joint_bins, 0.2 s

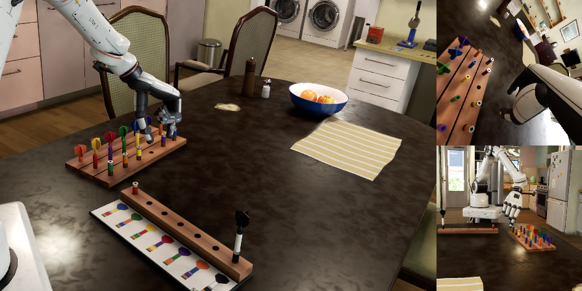R joints -46 28 99 -65 48 57, 582 379 117, 4 -26 -97, 99 17 0, 26, tips 21 33 177, 21 100 178, 9 62 105, -14 57 93, -31 56 84. Torso joints 460. Camera 102 -638 659, 50 74 -45, 85 -51 11

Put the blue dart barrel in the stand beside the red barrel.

128 151 90 138 140 107 49 128 128 128 128 128 128 128 128 128 128 128 129 128 128 128 128
